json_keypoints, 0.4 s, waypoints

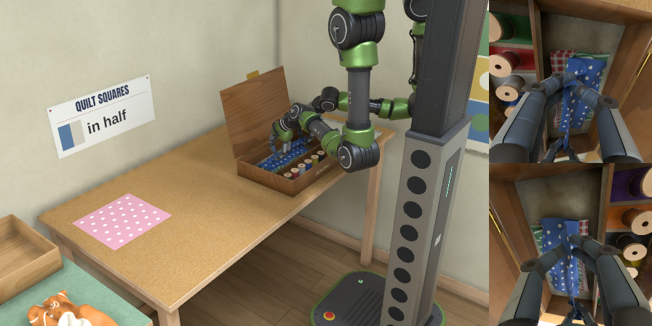R 451 -89 88, 19 0 -98, -98 0 -19, 0, tips 0 -8 147, 12 6 148, -12 8 148. L 451 97 88, 19 0 -98, 98 1 19, 0, tips 0 4 145, 12 -1 146, -12 -3 147. Base. Camera -569 1430 965, 59 -65 -48, -76 -65 -4
{"right": {"points": [428.4, -89.0, 206.1, 461.0, -89.0, 90.1, 441.3, -89.1, 86.3], "thumb": [0.0, -8.2, 146.7], "index": [11.5, 6.5, 148.3], "middle": [-11.5, 8.2, 147.9]}, "left": {"points": [428.1, 96.8, 206.2, 460.6, 96.8, 90.2, 441.0, 96.6, 86.5], "thumb": [0.0, 4.2, 145.5], "index": [11.5, -1.3, 146.2], "middle": [-11.5, -3.2, 147.2]}, "base": [0.0, 0.0, 0.000]}

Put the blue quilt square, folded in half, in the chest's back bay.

{"right": {"points": [452.3, -88.5, 197.6, 484.9, -88.5, 81.7, 465.3, -88.6, 77.9], "thumb": [0.0, 17.5, 132.1], "index": [11.5, -14.7, 137.2], "middle": [-11.5, -11.2, 138.1]}, "left": {"points": [452.7, 97.2, 198.1, 485.3, 97.1, 82.2, 465.7, 96.9, 78.3], "thumb": [0.0, -17.7, 132.7], "index": [11.5, 14.6, 138.0], "middle": [-11.5, 15.5, 137.2]}, "base": [-0.1, 0.2, 0.000]}
